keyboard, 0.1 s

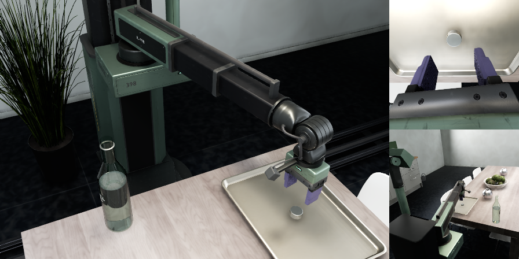R 276 766 743, 1 100 0, -57 0 82, 62. Camera 867, 0 61 79, 100 -1 0

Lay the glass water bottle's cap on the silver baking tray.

> r1
